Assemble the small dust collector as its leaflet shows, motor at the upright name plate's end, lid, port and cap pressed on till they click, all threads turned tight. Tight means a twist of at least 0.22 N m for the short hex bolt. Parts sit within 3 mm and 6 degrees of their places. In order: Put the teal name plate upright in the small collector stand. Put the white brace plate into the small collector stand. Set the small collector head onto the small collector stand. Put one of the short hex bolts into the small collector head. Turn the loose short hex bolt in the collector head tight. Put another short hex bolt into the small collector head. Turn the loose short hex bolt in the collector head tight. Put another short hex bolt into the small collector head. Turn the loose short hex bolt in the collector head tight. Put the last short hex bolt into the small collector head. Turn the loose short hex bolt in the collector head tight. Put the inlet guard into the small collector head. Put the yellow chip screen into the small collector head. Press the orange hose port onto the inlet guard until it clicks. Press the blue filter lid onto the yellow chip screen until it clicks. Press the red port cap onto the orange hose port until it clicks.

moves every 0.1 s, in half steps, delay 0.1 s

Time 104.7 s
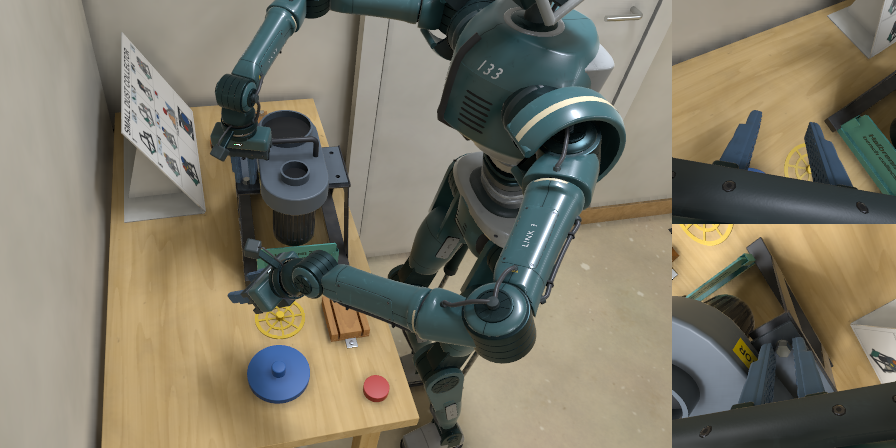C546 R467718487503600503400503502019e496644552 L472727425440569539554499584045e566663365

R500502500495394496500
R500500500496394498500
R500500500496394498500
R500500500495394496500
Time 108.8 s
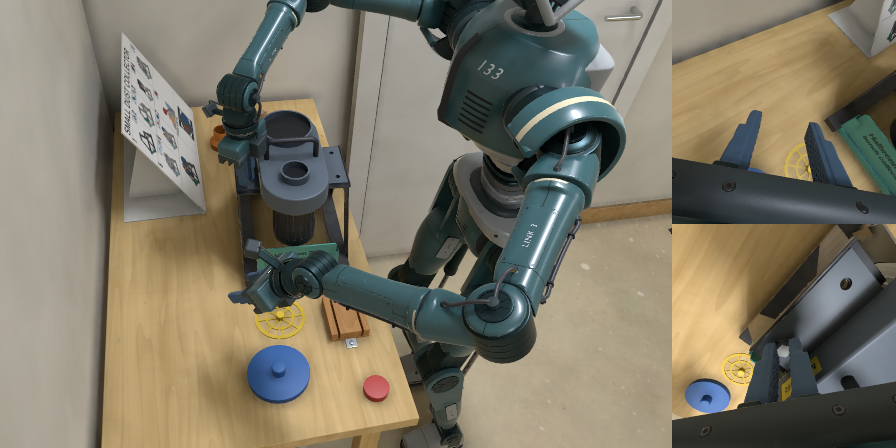C546 R467718487503600501549498587012e496640551 L473728425440569539554499584045e566664365

R498500501504602502500
R498500501504584502500
R498500501504562502510
R500500503503534500507
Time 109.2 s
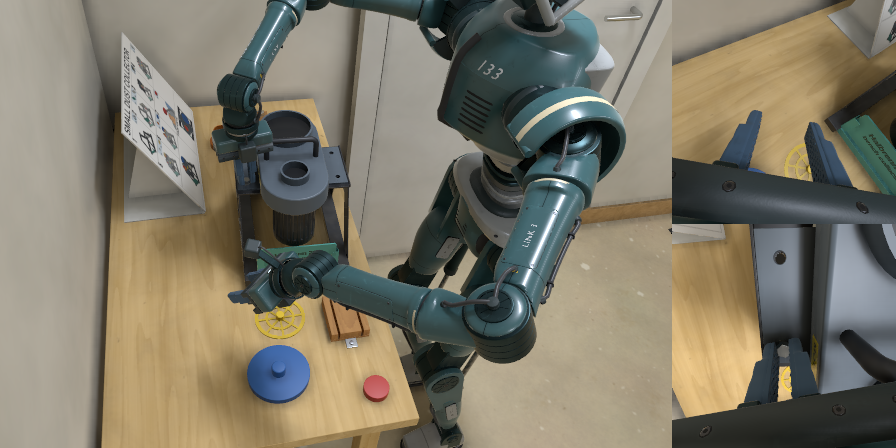C546 R467718487502600501595497532012e496639551 L472727425440569539554499584045e566664365

hold
R500498500
hold
hold
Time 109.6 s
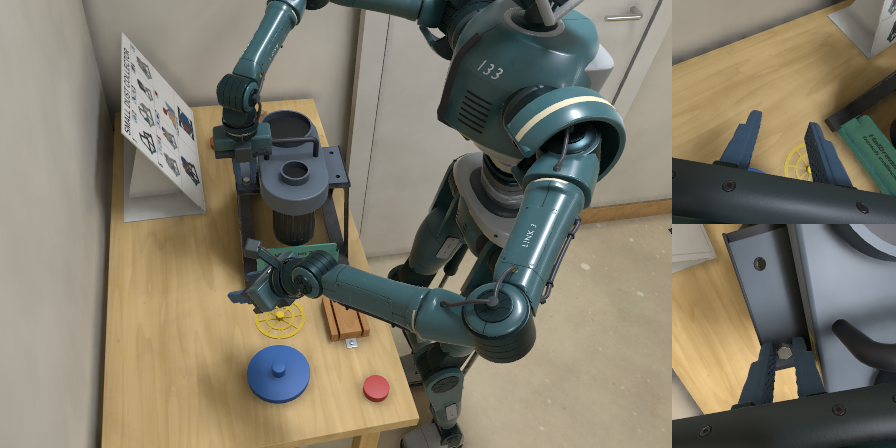C546 R466718487502600502598497517019e496638550 L472727425440569539554499584045e566664365

hold
R500502500500478500500
R500502500499452498500
R500502500498424497500
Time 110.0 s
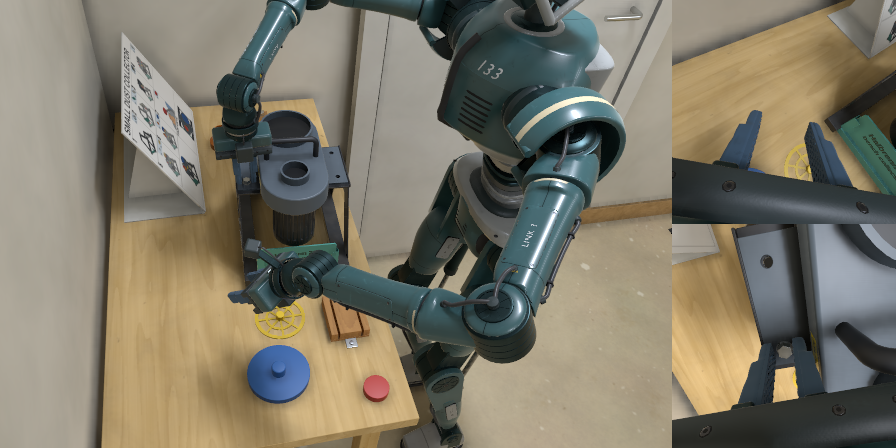C546 R466718487502600502596497529019e496639550 L472727425440569539554499584045e566664365

R500500500496404498500
R502500499495396496500
R502500499495396496500
R498500501496394498500e499500498
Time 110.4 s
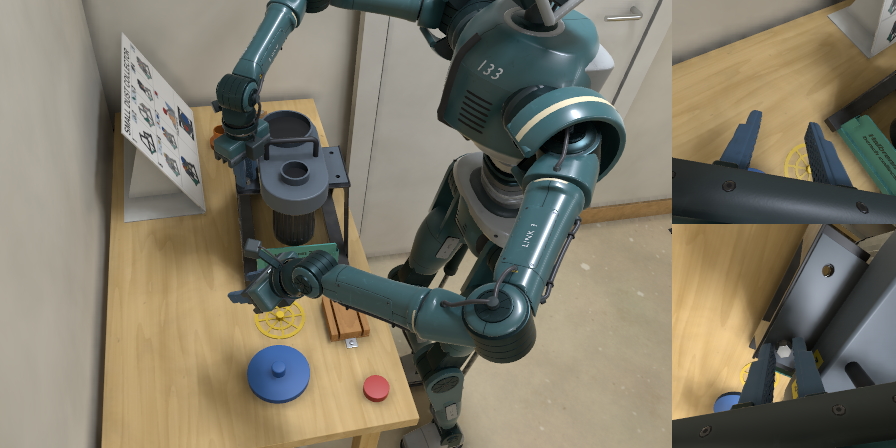C546 R467718487503600502553497585019e496641551 L472727425440569539554499584045e566664365

R500500500496394498500
R500500500496394498500
R501502502497394495500
R500500500497394495500
